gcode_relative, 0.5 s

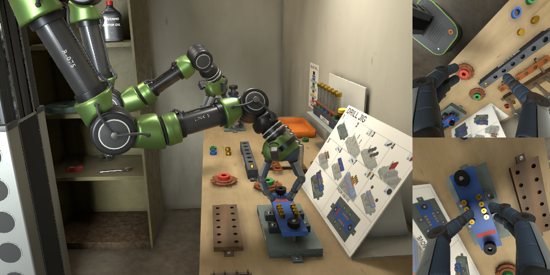R 610 -171 111, -2 -22 -98, -95 30 -5, 30, tips 0 -22 146, 12 21 147, -12 29 146. L 482 297 201, 0 0 -100, 77 64 0, 78, tips 0 48 146, 12 -47 147, -12 -47 147. Base. Camera 410 -1038 531, 2 96 -29, 100 -3 -4

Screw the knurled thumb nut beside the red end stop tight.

T1 G91 G1 X15.6 Y75.3 Z-2.3 A9.3 B-0.8 C8.9 S43.2
T1 M100 (thumb) 0.0 -2.5 0.0
T1 M100 (index) 0.0 2.5 0.0
T1 M100 (middle) 0.0 2.5 0.0
T2 G91 G1 X0.0 Y0.0 Z0.0 A0.0 B0.0 C0.0 S78.8
